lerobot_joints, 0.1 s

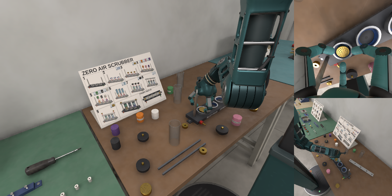R joints 51 -13 103 39 -84 99, 282 -139 842, 0 0 -100, -88 -48 0, 47, tips 0 -32 136, 28 16 136, -28 16 136. Torso joints 811. Base. Camera -113 436 1336, 72 -45 -53, -57 -82 -8
{"j1.pos": 50.9, "j2.pos": -12.6, "j3.pos": 103.3, "j4.pos": 39.4, "j5.pos": -83.7, "j6.pos": 98.5, "grip.pos": 32, "thumb_x.pos": 0.0, "thumb_y.pos": -31.8, "thumb_z.pos": 135.9, "index_x.pos": 27.6, "index_y.pos": 16.0, "index_z.pos": 136.4, "middle_x.pos": -27.6, "middle_y.pos": 15.9, "middle_z.pos": 136.3, "t1.pos": 811.0, "forward.pos": 0.0, "left.pos": 0.0, "turn_left.pos": 0.0}

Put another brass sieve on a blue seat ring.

{"j1.pos": 50.9, "j2.pos": -12.8, "j3.pos": 109.4, "j4.pos": 39.1, "j5.pos": -88.3, "j6.pos": 102.3, "grip.pos": 32, "thumb_x.pos": 0.0, "thumb_y.pos": -32.2, "thumb_z.pos": 136.0, "index_x.pos": 27.9, "index_y.pos": 16.5, "index_z.pos": 136.3, "middle_x.pos": -27.9, "middle_y.pos": 16.5, "middle_z.pos": 136.2, "t1.pos": 811.0, "forward.pos": 0.0, "left.pos": 0.0, "turn_left.pos": 0.0}
